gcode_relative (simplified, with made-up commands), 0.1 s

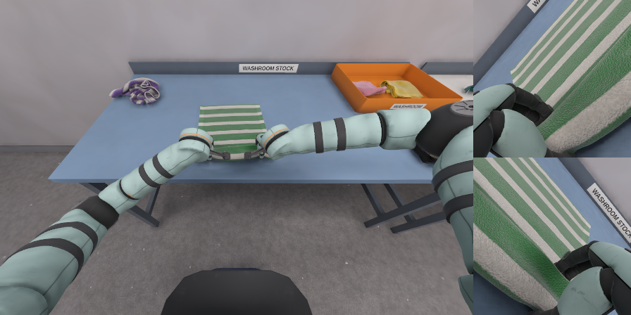R 566 -87 816, 6 0 -100, 100 7 6, 36, tips 13 15 105, 17 65 105, 3 62 105. L 556 97 818, 6 0 -100, -100 -6 -6, 36, tips 12 -16 105, 18 -66 106, 3 -62 105. Base. Head 0 40. Camera 190 0 1280, 60 0 -80, 0 -100 0

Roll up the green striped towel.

T1 G91 G1 X-1.7 Y-0.3 Z-0.3 A0.0 B0.0 C0.0 S28.2
T1 M100 (thumb) 0.0 -1.9 0.3
T1 M100 (index) 0.0 1.0 -0.1
T1 M100 (middle) 0.0 -1.1 0.0
T2 G91 G1 X-1.2 Y0.4 Z-0.4 A0.0 B0.0 C0.0 S30.3
T2 M100 (thumb) 0.0 -1.7 0.0
T2 M100 (index) 0.0 2.0 0.0
T2 M100 (middle) 0.0 1.3 0.0
